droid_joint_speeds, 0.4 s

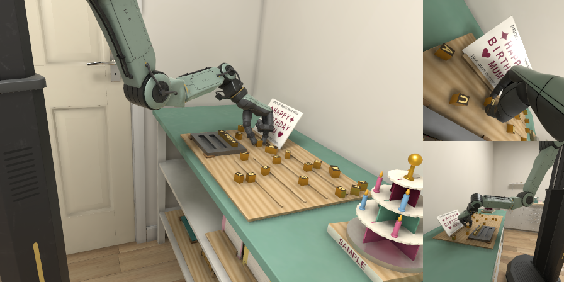R joints -7 17 79 -40 -75 30, 655 -69 36, -17 -37 -91, 88 -47 3, 8, tips 20 36 148, 21 73 150, 8 53 89, -13 49 79. Torso joints 716. Base. Camera -246 -674 452, 68 63 -38, 70 -71 6

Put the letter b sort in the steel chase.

[0.00, -0.01, 0.09, 0.01, -0.07, -0.05, 1.00, 0.000, 0.013, -0.002, 0.002, -0.011, -0.002, 0.000, -0.001, -0.013, 0.000, 0.000, -0.010, 0.000, 0.000, 0.000, 0.000]
